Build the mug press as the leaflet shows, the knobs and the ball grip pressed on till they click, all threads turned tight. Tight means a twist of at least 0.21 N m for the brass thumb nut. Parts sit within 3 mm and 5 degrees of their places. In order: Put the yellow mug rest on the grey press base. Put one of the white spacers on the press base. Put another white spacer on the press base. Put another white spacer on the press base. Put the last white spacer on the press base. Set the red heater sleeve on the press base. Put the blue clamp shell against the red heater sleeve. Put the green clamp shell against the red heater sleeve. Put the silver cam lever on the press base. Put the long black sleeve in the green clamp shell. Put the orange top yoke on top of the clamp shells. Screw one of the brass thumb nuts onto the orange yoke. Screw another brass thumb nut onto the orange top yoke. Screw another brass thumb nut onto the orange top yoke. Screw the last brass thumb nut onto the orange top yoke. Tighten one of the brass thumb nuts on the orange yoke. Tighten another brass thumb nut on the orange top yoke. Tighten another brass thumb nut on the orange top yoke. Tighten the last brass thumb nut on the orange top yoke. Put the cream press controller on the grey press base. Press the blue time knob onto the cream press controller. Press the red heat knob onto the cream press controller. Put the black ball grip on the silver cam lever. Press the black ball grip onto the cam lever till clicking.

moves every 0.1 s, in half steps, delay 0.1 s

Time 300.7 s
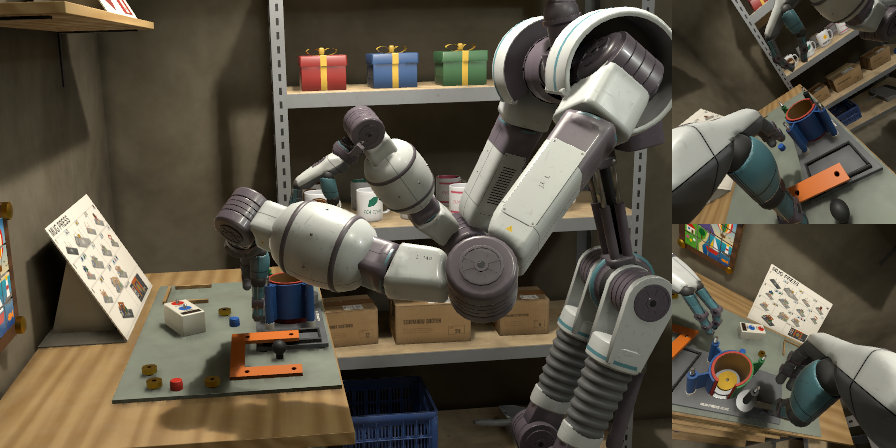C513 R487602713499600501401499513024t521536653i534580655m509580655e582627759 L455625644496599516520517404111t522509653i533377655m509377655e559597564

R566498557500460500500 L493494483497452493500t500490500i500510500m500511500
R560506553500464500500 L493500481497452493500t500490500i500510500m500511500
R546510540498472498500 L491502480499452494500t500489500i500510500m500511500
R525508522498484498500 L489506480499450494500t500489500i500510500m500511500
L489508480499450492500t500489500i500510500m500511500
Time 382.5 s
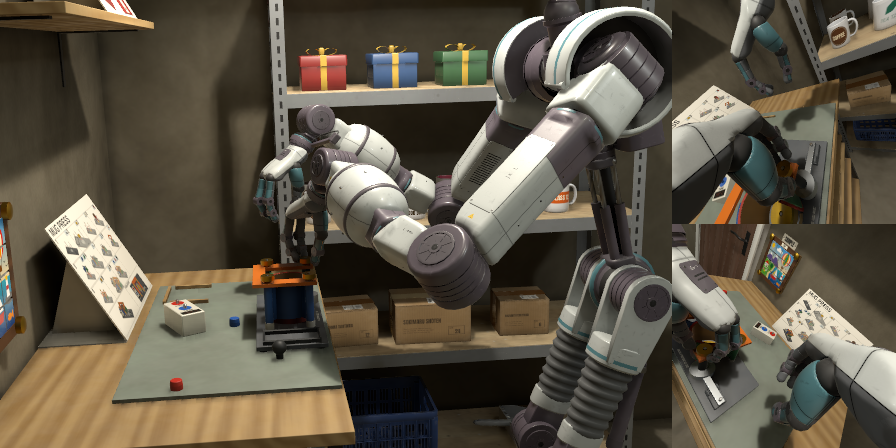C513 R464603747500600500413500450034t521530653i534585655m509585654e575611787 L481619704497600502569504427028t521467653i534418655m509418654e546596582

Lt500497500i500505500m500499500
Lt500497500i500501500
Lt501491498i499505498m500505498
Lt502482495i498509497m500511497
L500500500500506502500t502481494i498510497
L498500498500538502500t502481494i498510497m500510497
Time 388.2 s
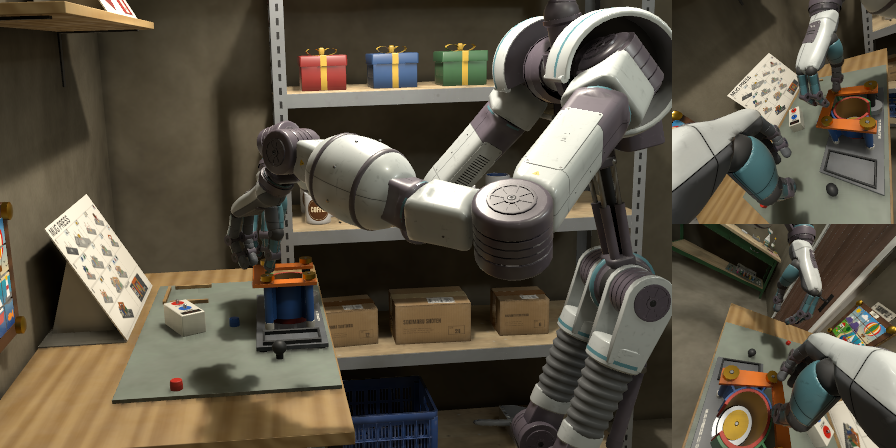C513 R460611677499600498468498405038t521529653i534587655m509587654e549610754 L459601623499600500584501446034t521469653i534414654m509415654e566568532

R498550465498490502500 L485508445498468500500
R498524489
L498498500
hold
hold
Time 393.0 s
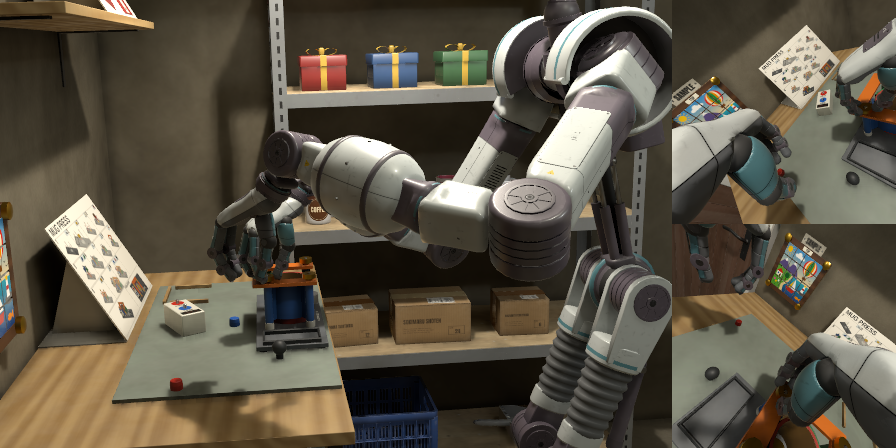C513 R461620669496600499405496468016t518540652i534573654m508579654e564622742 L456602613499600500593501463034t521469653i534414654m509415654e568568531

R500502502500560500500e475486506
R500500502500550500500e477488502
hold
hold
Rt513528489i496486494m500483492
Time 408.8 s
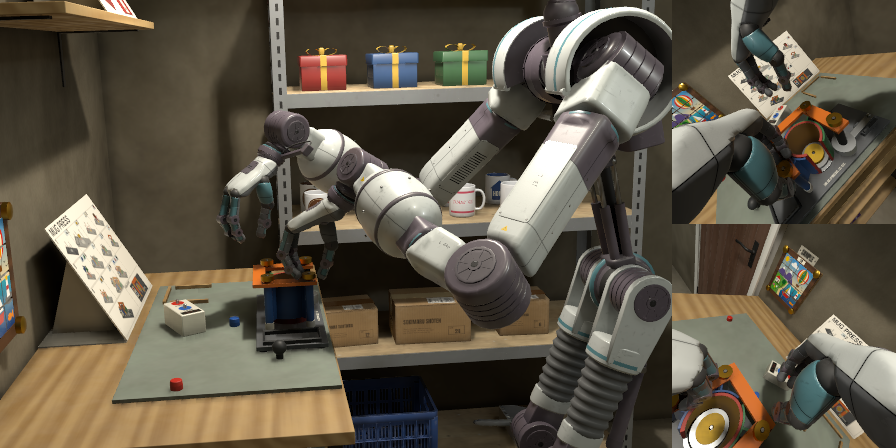C513 R449603695500600501413500450034t521531653i534585655m509585655e549606767 L483619672496600501598504481032t521468653i534416654m509416655e560599566

L500502500t501494500i500504500m500505500
L500502500498502500500m500505500
Lt500495500i500504500m500501500
Lt500501500i500504501
Li499504500
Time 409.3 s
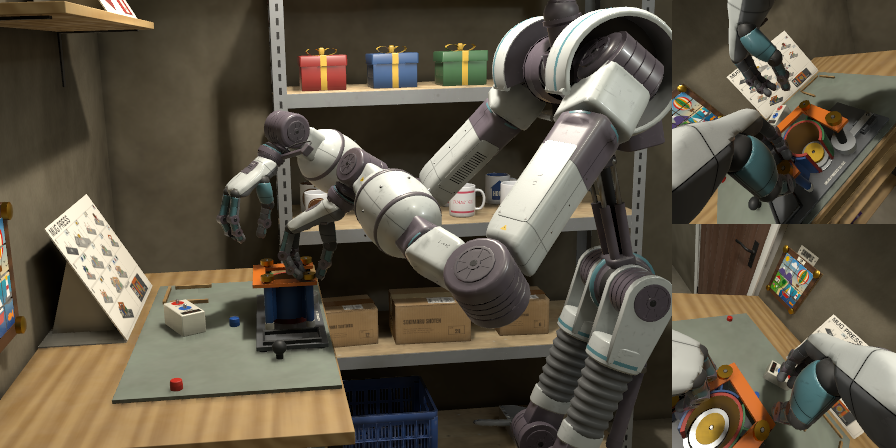C513 R449603695500600501413500450034t521531653i534585655m509585655e549606767 L483619671496600499598504480023t522463654i534421654m509419655e559598566

Lt500493498i499502499m500504498
Lt502480494i498507497m499510496
Lt503470490i498512495m499514494
L500500498500524500500
L500500498500566500500i498512496
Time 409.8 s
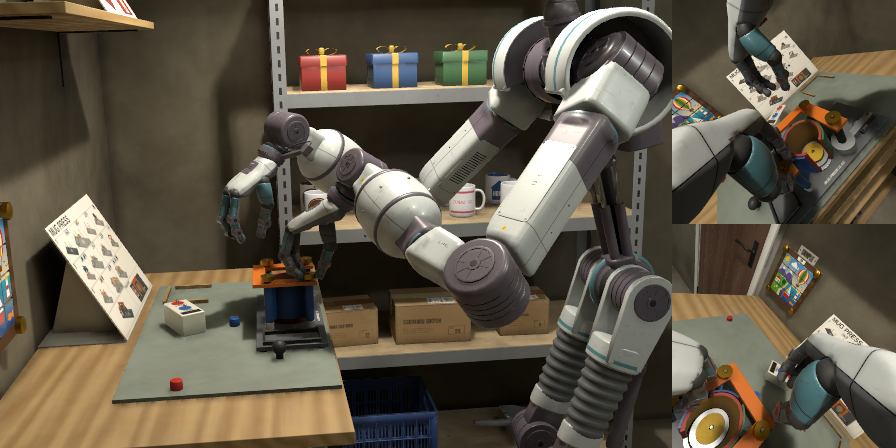C513 R449603695500600501413500450034t521531653i534585655m509585655e549606767 L483619672496600499598504479019t522461653i533422654m509421654e559598564

L501498496502574500500t502472490i498513496m500514495
L499498496502544500500t500470489i498513496m500515494
L500498500502516500500t497471489i498515495
hold
Lt495472489
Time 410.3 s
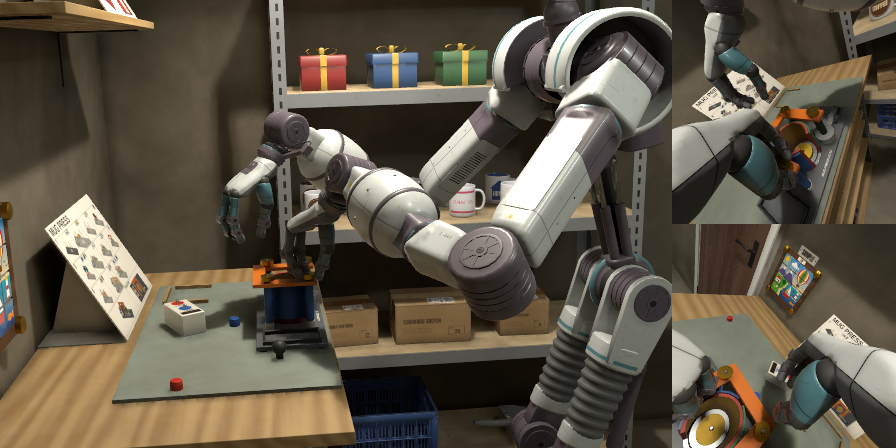C513 R449603695500600501413500450034t521531653i534585655m509585655e549606767 L483619671495600500582504443016t527459653i534422654m508423654e560591556

L502500502500518500500
L502500502500550498500
L500498502500556498500
L502498502502534500500e491470482
L503498505502512500500t493472489m501510496
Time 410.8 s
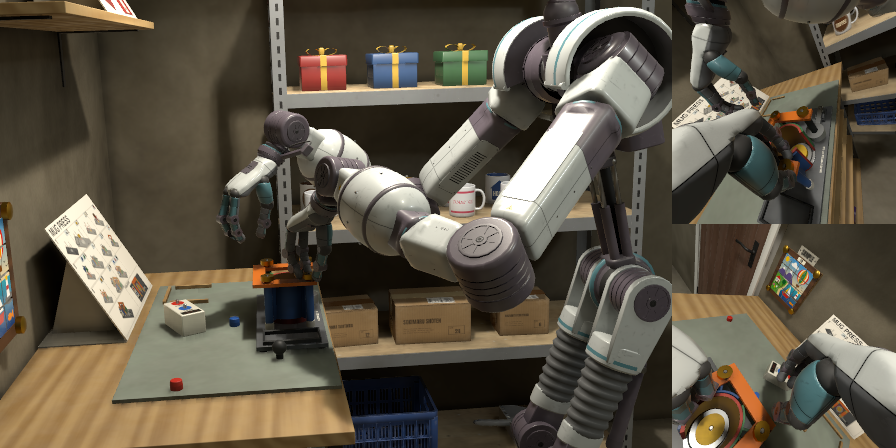C513 R449603695500600501413500450034t521531653i534585655m509585655e549606767 L483620670496600501566503425016t527459653i535421654m507425653e558586552

L505498505
hold
L505500505500516500500t491472488i497517494
L505500505500538500500
L505498505500544500500t490472488
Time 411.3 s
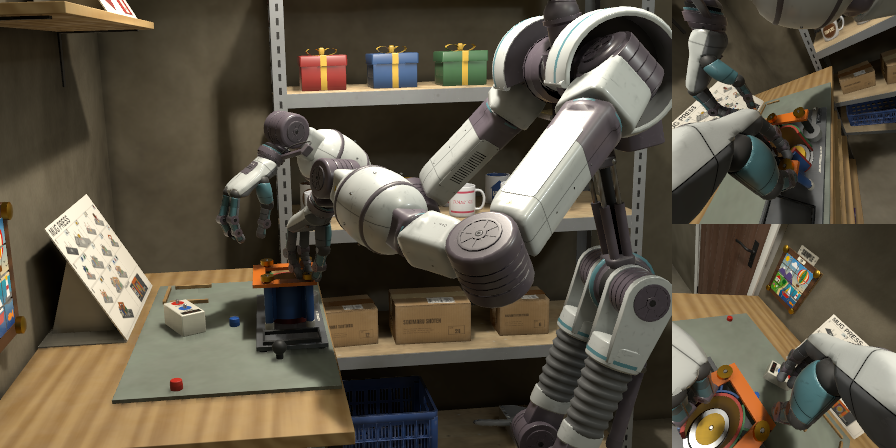C513 R449603695500600501413500450034t521531653i534585655m509585655e549605767 L483620670496600502559504419016t528458653i534420654m508425653e557582550

L505498505
Lt489473489i497519494
hold
Lt488473489
L507498505500518498500
L505500505500540498500t487473489
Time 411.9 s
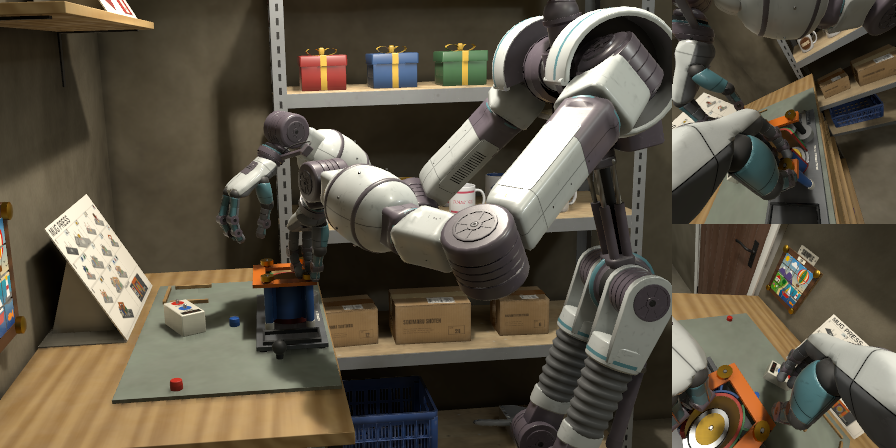C513 R449603695500600501413500450034t521531653i534585655m509585655e549605767 L483620670496600502546504411016t527459653i534420655m507425653e555580550

L505500505500544500500
L507498505500528500500t486473489
hold
Lt498473490i496522493m501509496
Lt515475491i497519494m500511495
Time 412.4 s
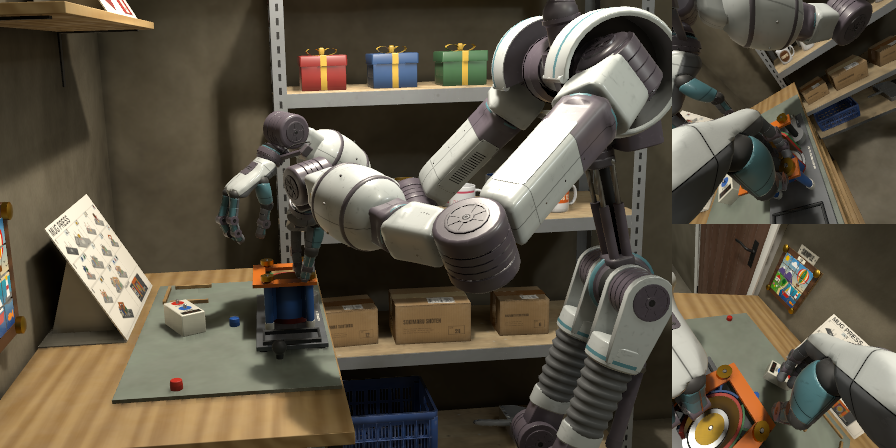C513 R448603696500600501413500450034t521531653i534585655m509585655e549605767 L482620670497600503527504404002t507447647i535421655m508428653e552578551

R490492514 Lt516486496i497515495m500507496
R465488539 Lt513502501i498506498m500498499
R438486567 L514500500500504498500t512521506i499495500m500488502
R423492585 L514498502t510528507i499492500m501485502
R421500586 L510502500t509529507i500491500m501486502
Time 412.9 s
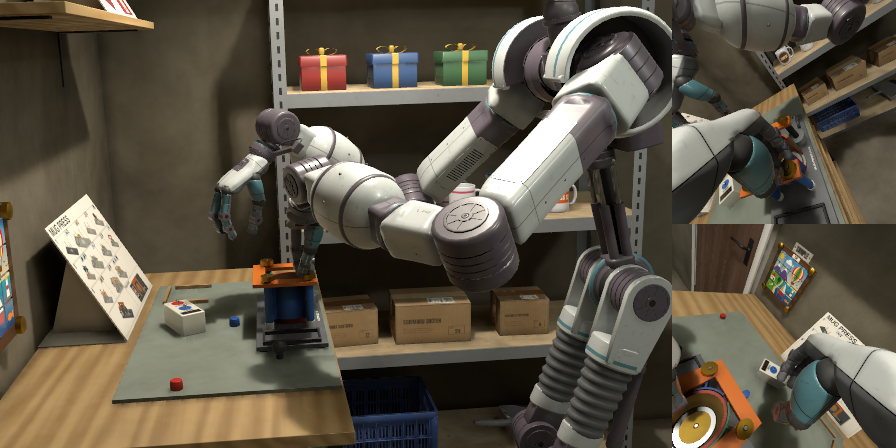C513 R439601705500600501413501450034t521531653i534585655m509585655e545600770 L482618671496600503525504403009t512450648i534419655m509421654e552577551

R429508575 L504506499t511526504i500495500m500494500
R449510552 L497490504500494500500t505509501i500499500m500499500
R476506524 L497472516500486500500t501499500
L499466532500474500500t498494500
L498468548500458500500
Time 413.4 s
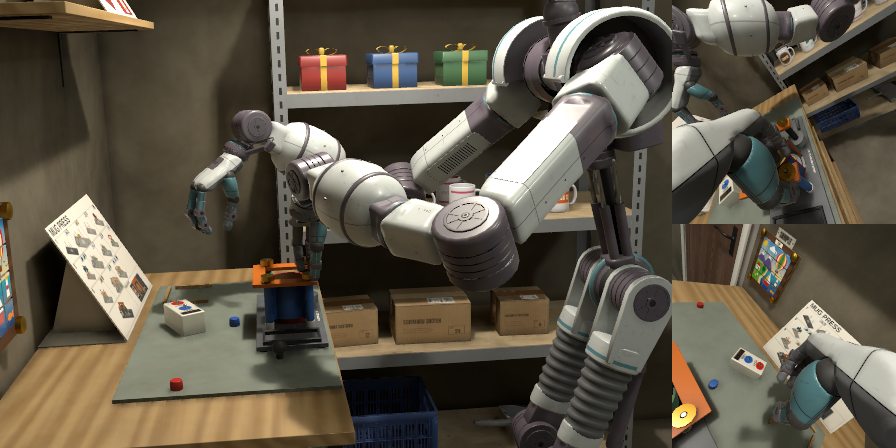C513 R426603719501600500413501450034t521531653i534585655m509585655e542596773 L483616672497600503529504404043t523476654i533412655m509412654e552578551

L496478560500448500500
L495488566500442500500
L493496568500440502500
L495502568500440502500
L495508568500442502500
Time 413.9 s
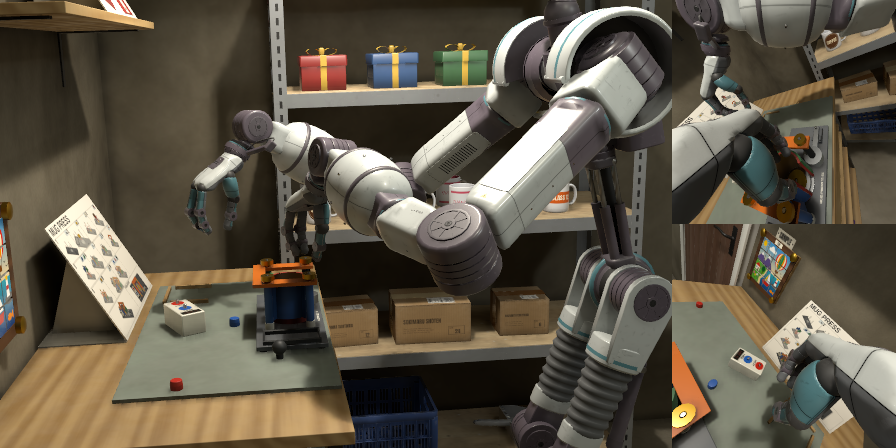C513 R427603719500600501413500450034t521531653i534585655m509585655e542596773 L482611688497600502571503430039t521471654i533412655m509412654e546586568

L497516568500442502500
L496526562498446502500e486540595
L496538550497456504500e495536580
L499538532497470504500e501526553
L502524514
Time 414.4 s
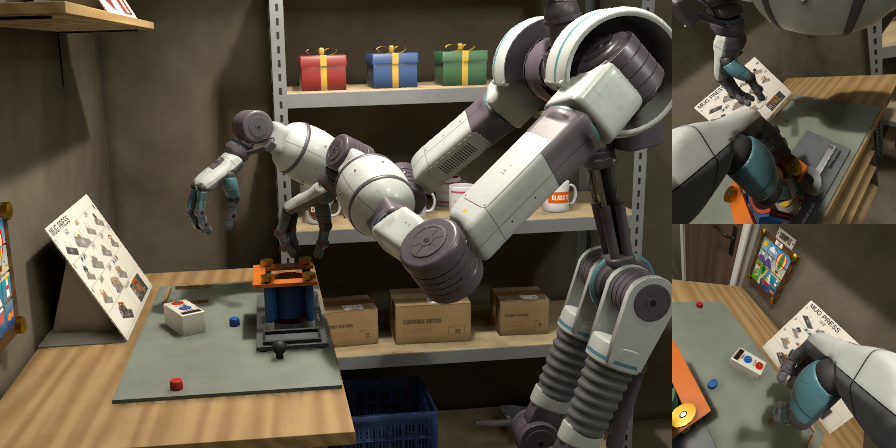C513 R427603719500600501413500450034t521531653i534585655m509585655e542596773 L480617703496600500595504468038t521471654i533412655m509412654e544596589

hold
hold
R500502500
hold
hold
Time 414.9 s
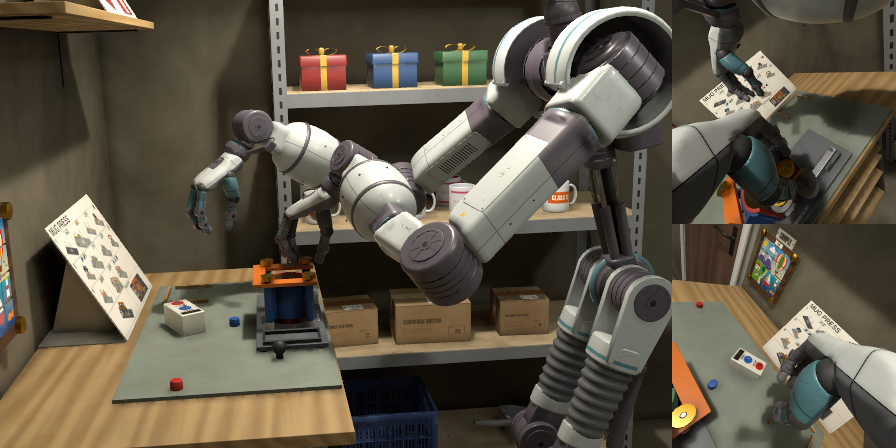C513 R427603718500600501413500450034t521531653i534585655m509585655e542596773 L480619704495600500596504472038t521471654i533412655m509412654e544596590

L498502502
R500498500
L500502500
hold
hold
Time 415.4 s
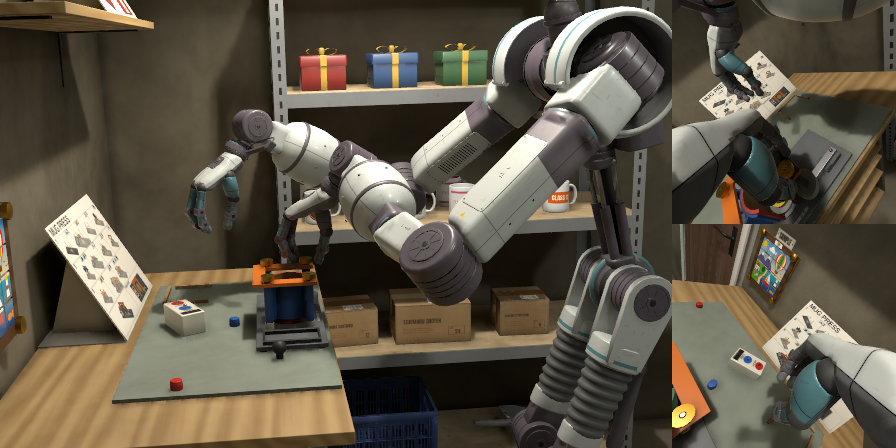C513 R427602719500600501413500450034t521531653i534585655m509585655e542596773 L480619704495600499596504471038t521471654i533412655m509412654e544596590

L502502502t500498500i500502500m500502500
L501502504502500498500t500494500i500505500m500505500
Li500505500m500505500
Lt500494500i500505500m500505500
Lt500495500i500505500m500505500
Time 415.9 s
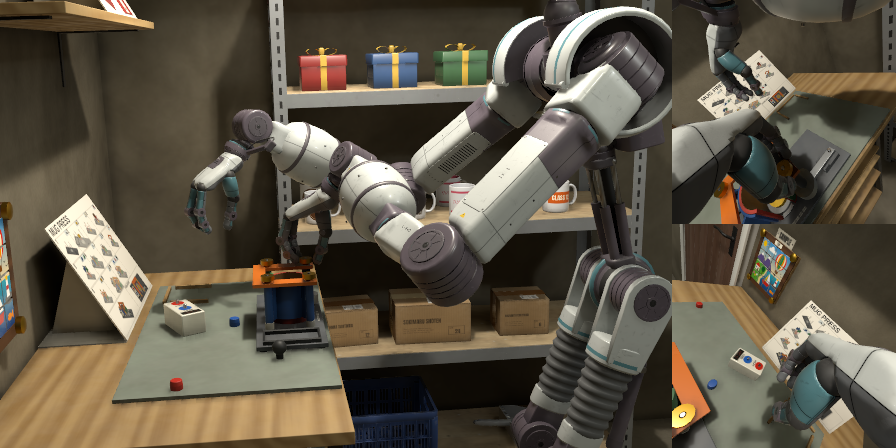C513 R427602719500600501413500450034t521531653i534585655m509585655e542596773 L480619704496600500596504471027t521465654i533418655m509417655e544597590

Lt500495500i500505500m500501500
Lt500495500i500506500m500499500
Lt500500499i500506500
L500502500500508500500t500493498i500503499m500505498
L500502498500544500500t502481494i499508497m499511496
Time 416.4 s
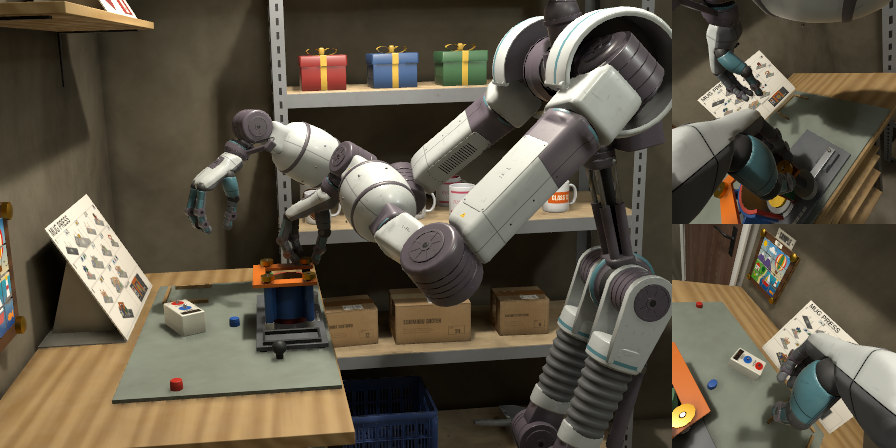C513 R427602719500600501413500450034t521531653i534585655m509585655e542596773 L480619705496600501595504470021t521462653i534424655m509418655e544597590

L501500496500578500500t503474492i498511496m499514495
L499498496502564500500i498511496
Lt499474490i498513495m500513495
R500502502 Lt497472489i497514495m500514495
Lt496471488i497515494m500515494
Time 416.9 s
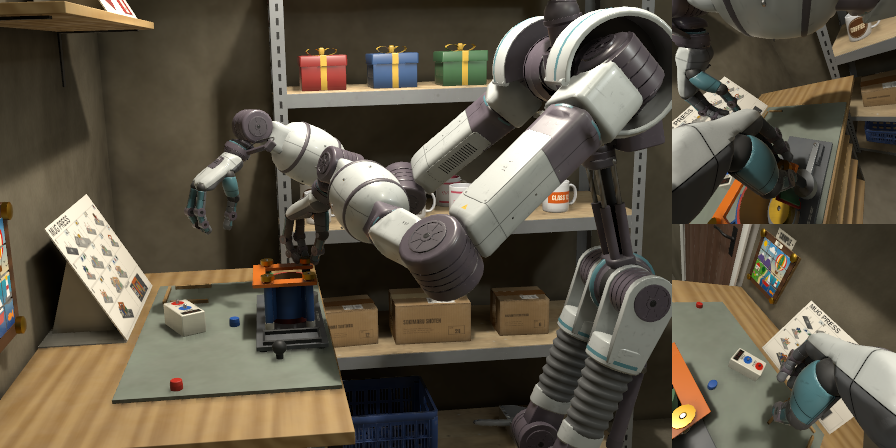C513 R427602718500600501413500450034t521531653i534585655m509585655e542596773 L481620704496600502577504437015t527458653i534425654m508420654e543591581

L498498500500506500500i497514495
L498500498500534500500t496471488
L498498498500558500500e479454466
L496498497502548500500t494472488
hold
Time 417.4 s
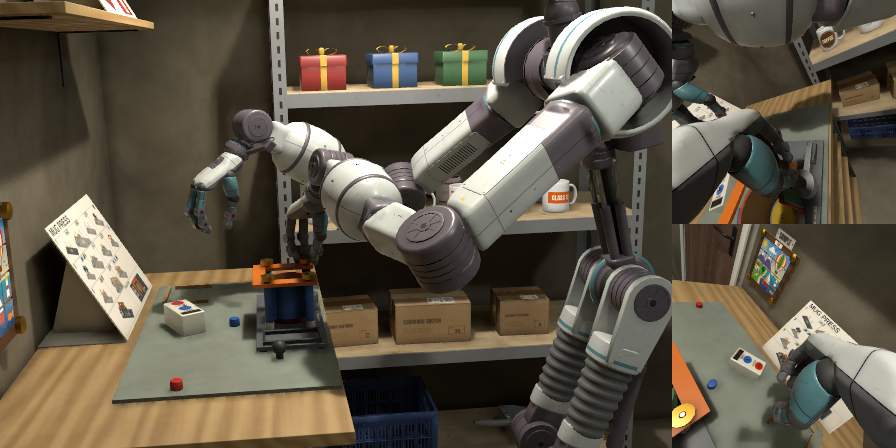C513 R427602719500600501413500450034t521531653i534585655m509585655e542596773 L481620704496600502557504418013t530457652i534425654m508421654e540585576

Lt490473489
L498498500500502500500
L498498500500508500500t488473489
L498500498500536500500
L498498498500560500500
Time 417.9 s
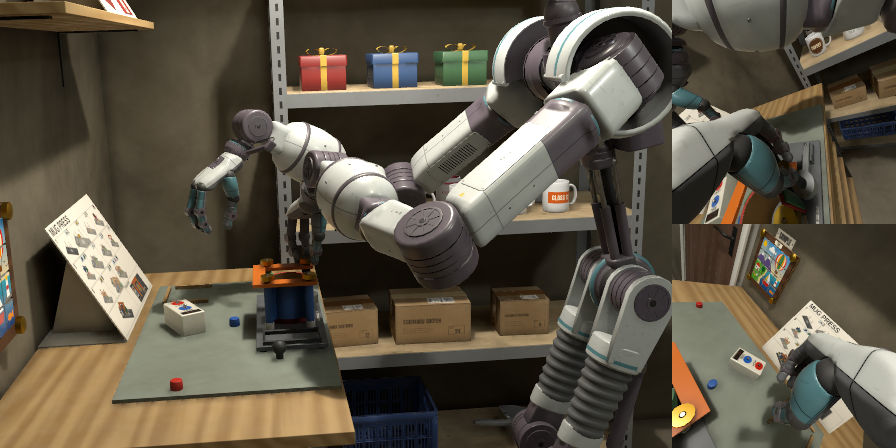C513 R427602719500600501413500450034t521531653i534585655m509585655e542596773 L481620704497600503553504415013t530457653i534425654m508421654e540584576

L498498498500550500500t486473488
hold
Lt484473488
hold
L494498497500508500500t484473488i498510496
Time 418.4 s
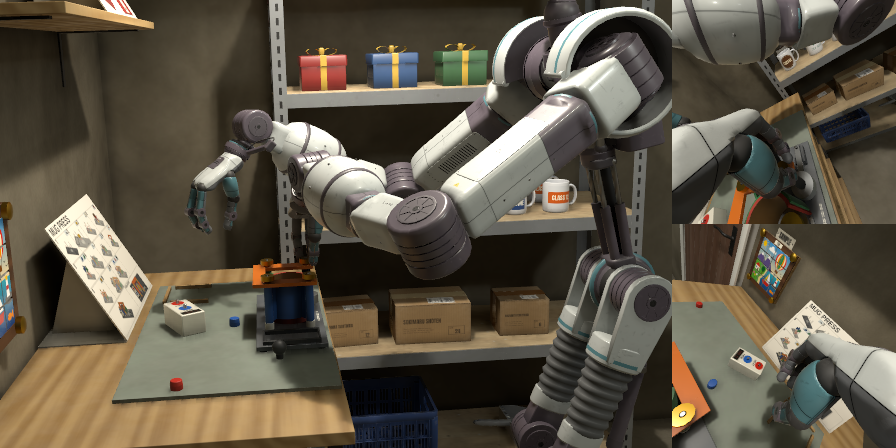C513 R427602719500600501413500450034t521531653i534585655m509585655e542596773 L482620704498600503529504404012t527456652i533429653m509420654e537580575

L487498496500534500500i499505498m500517493
L485498495500558500500i500501499
L485498495500548500500t500473488i499504498m499516493
hold
L488496498500506500500t496474489i499507498m499517493
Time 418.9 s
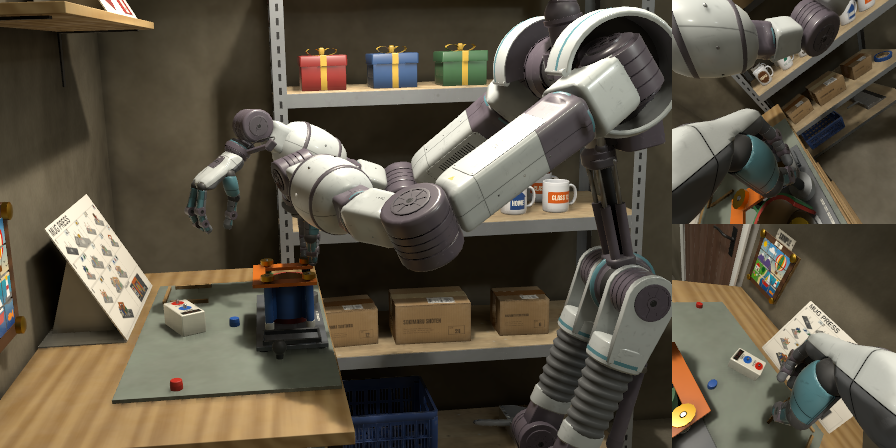C513 R427602719500600501413500450034t521531653i534585655m509585655e542596773 L482620704499600504500504400005t531451651i532433651m509419654e534577577

hold
Lt492486494
Lt494490496m499516493
Lt492499500i499506497m499511495
L490500496t489517505i500496499m500501498
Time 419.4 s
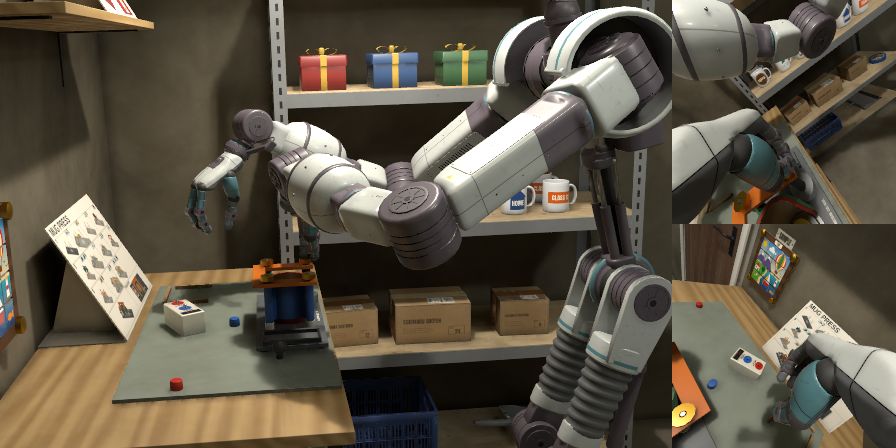C513 R427602719500600501413500450034t521531653i534585655m509585655e542596773 L481619704499600504498504400000t535439646i533427654m509421654e533576578

L490498496t487529507i500489500m500495500
L491496494t486530507i500489501m500493500
Lt484531506
L495500495t486521503
L498474500t497505501
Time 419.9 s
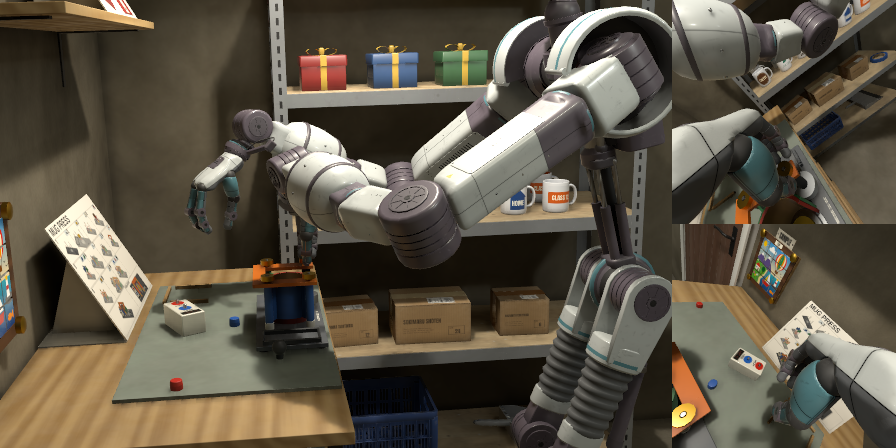C513 R426603718500600501413500450034t521531653i534585655m509585655e542596773 L480619703499600504499504400039t519474653i533415655m509414654e533576578

L500452502t502497500
L502462502t503494499m500501500
Lt502496500
Lt501498500
hold
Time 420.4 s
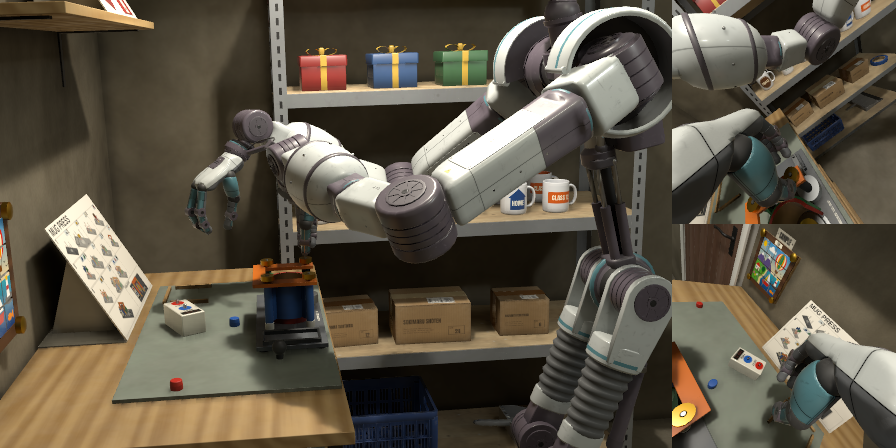C513 R427603719500600501413500450034t521531653i534585655m509585655e542596773 L480612704499600504499504400035t521470653i533415655m509415654e532573578

hold
hold
L502498500
hold
hold
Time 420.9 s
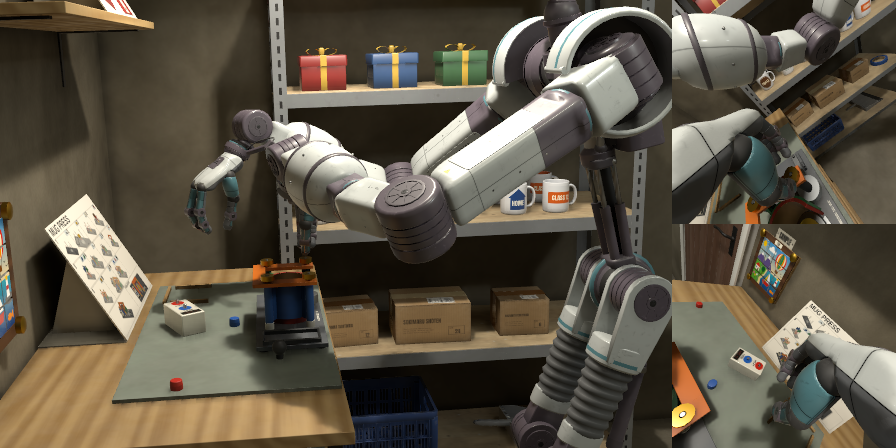C513 R427602719500600501413500450034t521531653i534585655m509585655e542596773 L480612704499600504499504400034t521470653i533415655m509415654e532573578

hold
R498494524 L467494491500492500500t500503500i500496500m500496501
R496490550 L432492481498484500500t500507500i500493500m500492501
R494496564 L403492474498478500500t500510500i500490500m500490500e484476510
R495508558 L391502472498474500500t500511500i500489500m500489500e484478514
R496510536 L382506468498472500500t500511500i500489500m500489500e483482519
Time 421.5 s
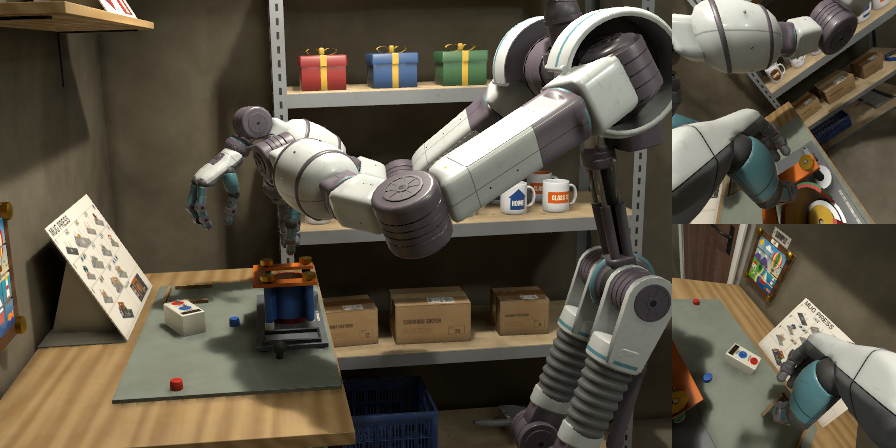C513 R426601727500600501413500450034t521531653i534585655m509585655e543594777 L469611700499600503508503400048t521476653i533408655m509408655e530571579

L382508466498472502500t500511500i500489500m500489500e482484525
L384512467498472502500t500511500i500489500m500489500e481484529
L384516467498472502500t500511500i500489500m500489500e480484535
L386524469498472502500t501511500i500490500m500489500e481486543
L385532471498472502500t501512500i500490500m500489500e482488550
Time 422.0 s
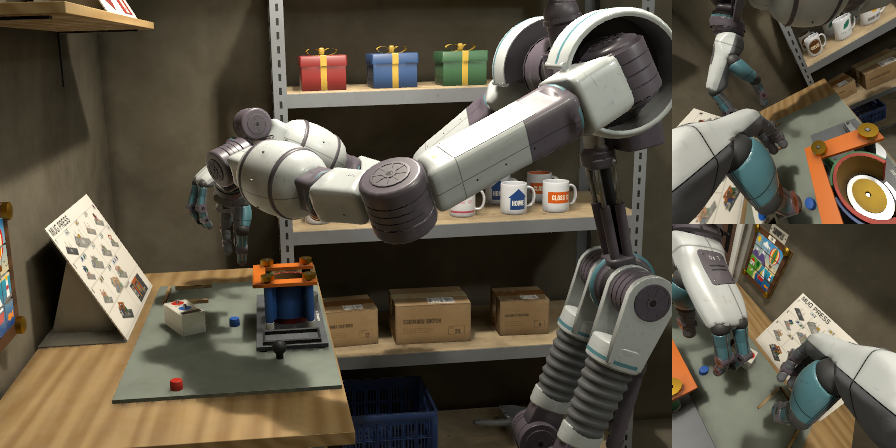C513 R426602731500600501413500450034t521531653i534585655m509585655e544594779 L439613692500600501532501405083t521493654i534390655m509390655e525566587

R500500502 L391542472497474504500t500512500i500490500m500490500e482490558
L401556474497476504500t500511499m500490500e484496562
L426564480499482504500t500509498i500491499m500490500e491504557
L455566489500488502500e497512544
L481544495e500510522
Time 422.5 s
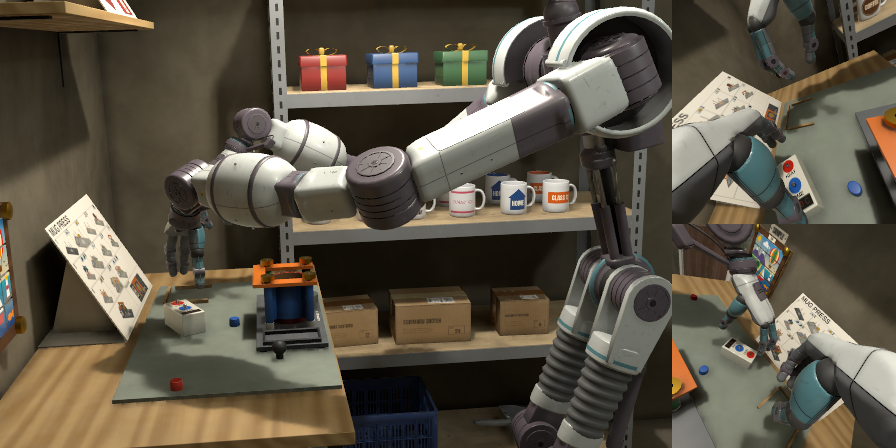C513 R425603731500600501413500450034t521531653i534585655m509585655e544594779 L412627685500600500552500415119t521512652i534372654m509371655e520565604

Le501506506
hold
hold
hold
hold
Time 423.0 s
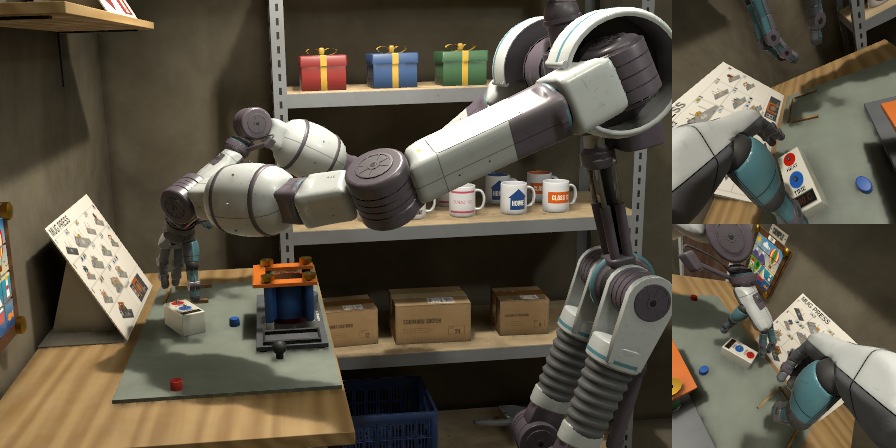C513 R426602731500600501413500450034t521531653i534585655m509585655e544594779 L411630684499600500553500415119t521514652i534370654m509370655e520565605

L498500502
R500502500
L500502502
hold
L500500500
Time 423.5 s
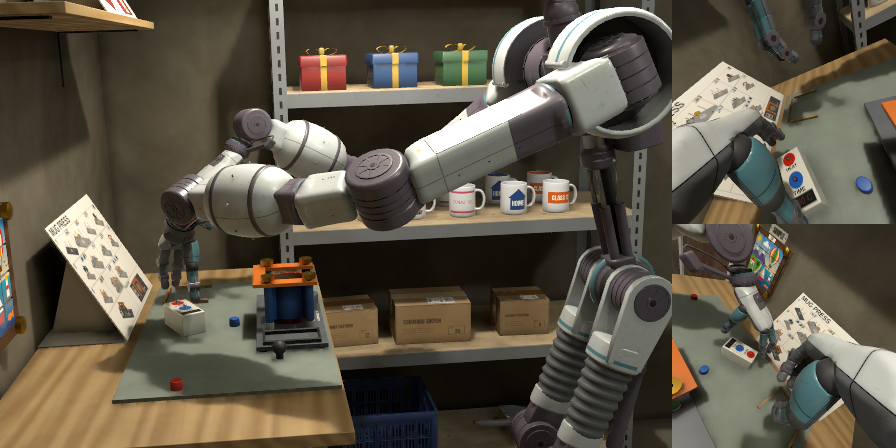C513 R426603731500600501413500450034t521531653i534585655m509585655e544594779 L411631684499600500553500415119t521514652i534370654m509370655e520565606

hold
L500512498
L500536500
L502556500
R500500500 L500558500
L500542498
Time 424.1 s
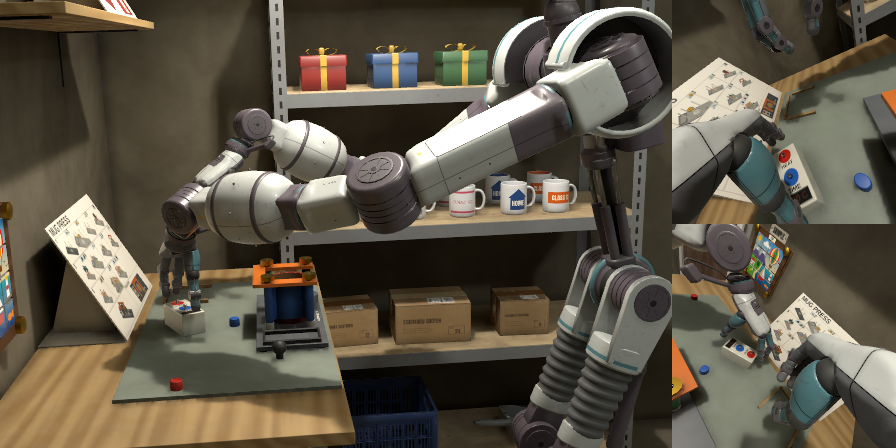C513 R426603731500600501413500450034t521531653i534585655m509585655e544594779 L411639684499600500553500415119t521514652i534370654m509370655e521569609

L500520500
hold
hold
hold
hold
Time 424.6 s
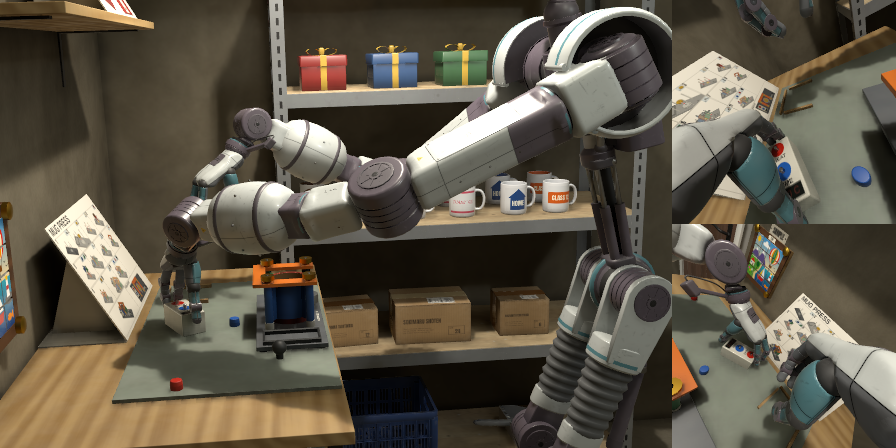C513 R426602731500600501413500450034t521531653i534585655m509585655e544594779 L411642684499600500553501415119t521514652i534370654m509370655e521570610

hold
hold
L500498498
hold
hold
hold
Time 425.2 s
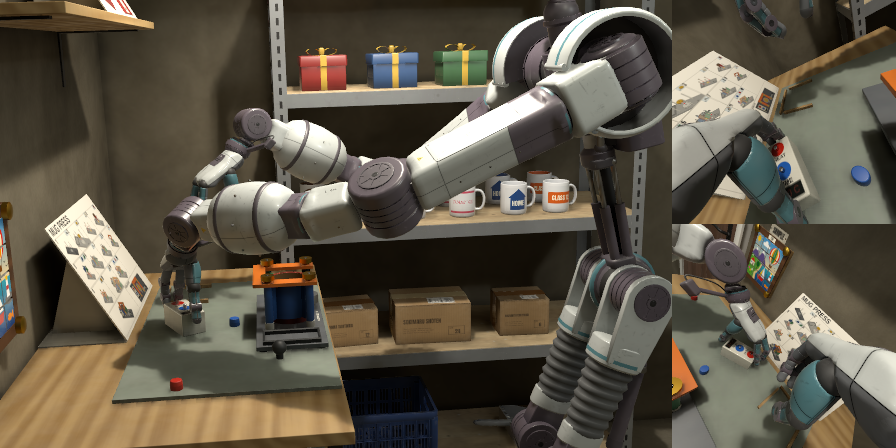C513 R426603731500600501413500450034t521531653i534585655m509585655e544594779 L411642684499600500553500415119t521514652i534370654m509370655e521570610

Lt500493502i500502501m500502500
Lt500490502i500505501m500505500
Lt500491501
Lt500495500i500505500m500504500
Lt500502500i500499500m500504500
Lm500504500
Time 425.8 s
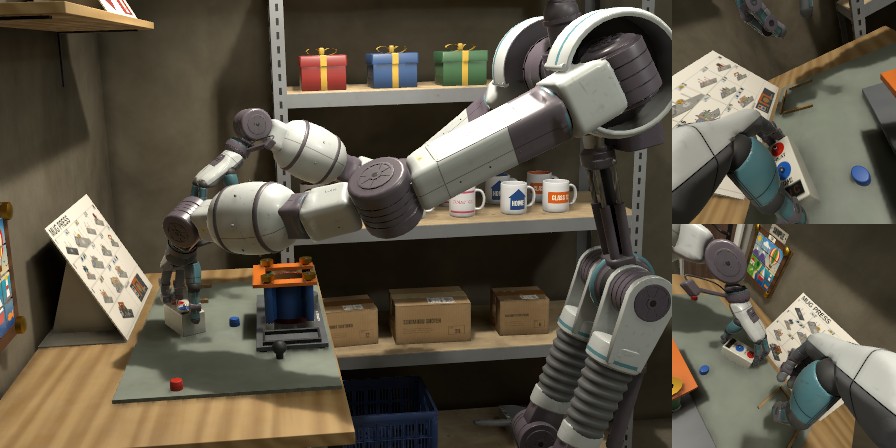C513 R426603731500600501413500450034t521531653i534585655m509585655e544594779 L411643684499600500553500415110t521505653i534375655m509375655e521570610

Lm500504500
Lt500496501i500503501m501500500
Lt500491501i500505501m500502500
Lt500487502i500507501m500504500
L500496500m500505500
L500474502m500505500
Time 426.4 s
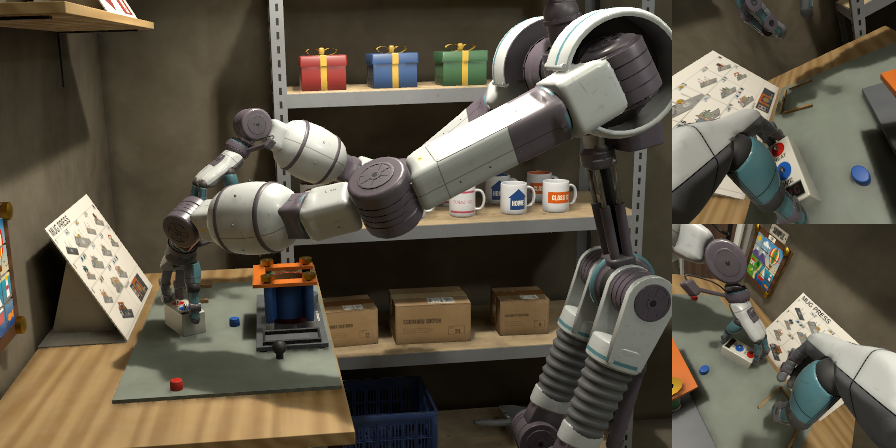C513 R426603731500600501413500450034t521531653i534585655m509585655e544594779 L411642684499600500553500415107t521504654i534377655m509377655e521570610

L500446502
L498410500e489464466
L500386500e486452461
L500372498e485448465
L504370501e487448469
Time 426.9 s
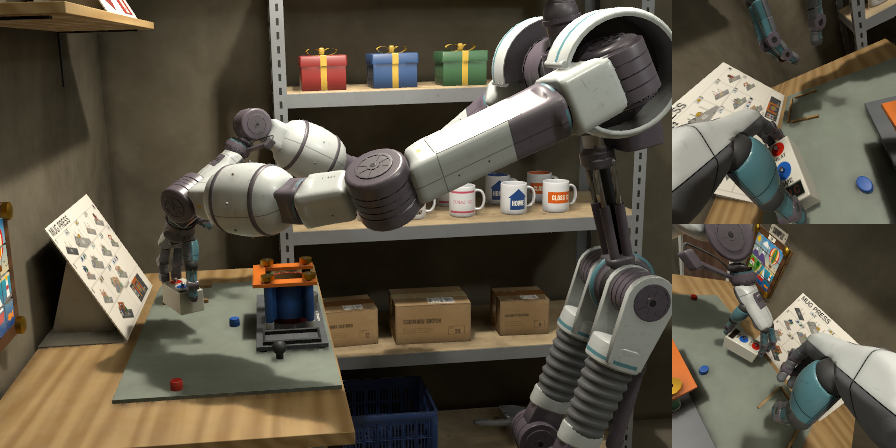C513 R425602731500600501413500450034t521531653i534585655m509585655e544594779 L410626684498600500553501415107t521504654i534377655m509377655e520564604

R500502500 L511374494500494500500e491452456
L526378488500486500500e498458437
L553394472500472498500e513470409
L578410460500462498500
L597436451502452498500
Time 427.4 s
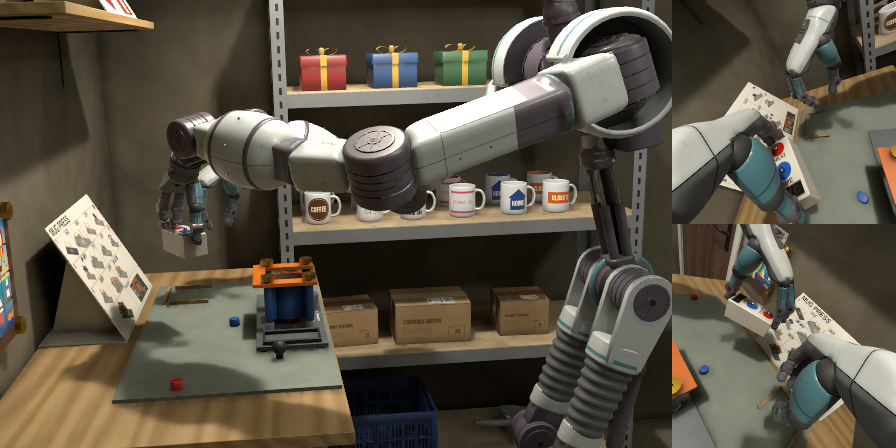C513 R425603731500600500413500450034t521531653i534585655m509585655e544594779 L418593681498600499565500424107t521504654i534377655m509377654e521552583

L608460447502448498500
L612490446500444498500
L612508446500444498500
L610532447500444498500
L604552446498448498500e550536445
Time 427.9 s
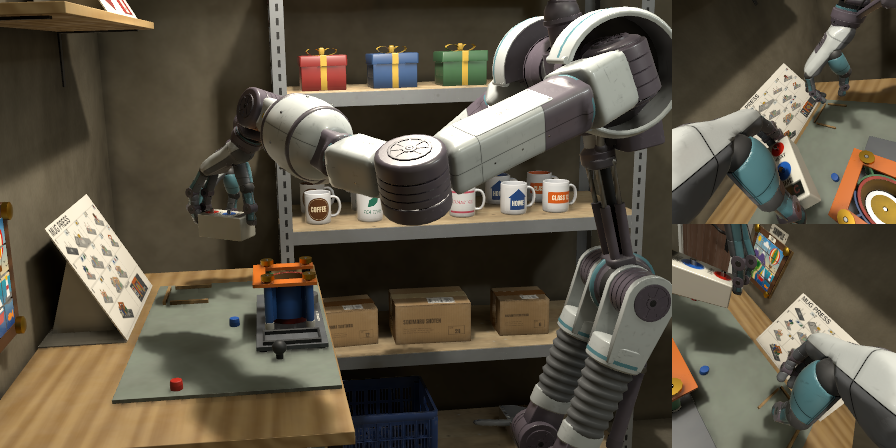C513 R425603731500600500413500450034t521531653i534585655m509585655e544594779 L446588667498600500593502462107t521504654i534377655m509377654e534557559

L595572453498452498500e547542459
L584586457498458498500e548548469
L571602465498466498500e546556481
L555612473498472498500e544558489
L542622481498480498500e539558496
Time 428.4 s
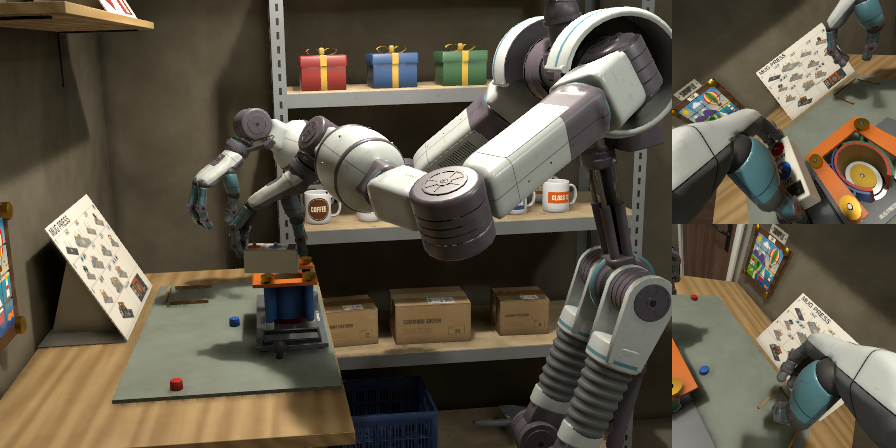C513 R426602731500600501413500450034t521531653i534585655m509585655e544594779 L466605656498600500600502497107t521504654i534377655m509377654e545567552

L529618486498486498500t501491501e534552502
L517602493498492498500e528542505
L507574497e519530505
L502538498e510514504
L502516498
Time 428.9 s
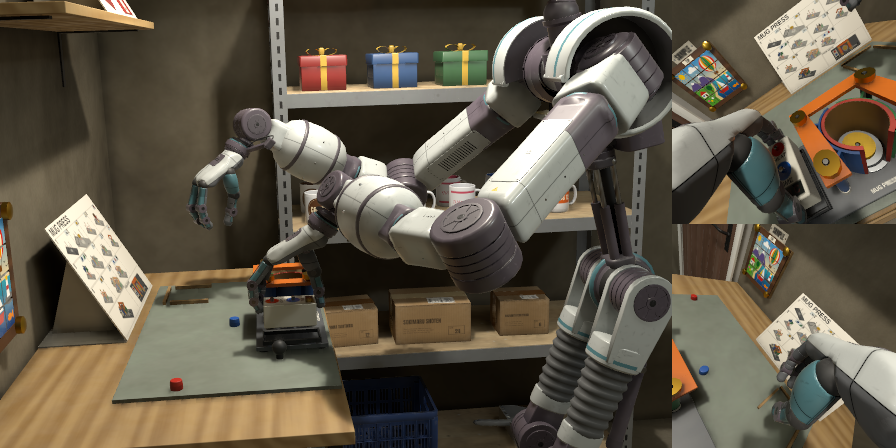C513 R425602731500600501413500450034t521531653i534585655m509585655e544594779 L473633653499600499600501508107t522504654i534377655m509377654e553580552

L500500500
hold
hold
L500502500
L500506500
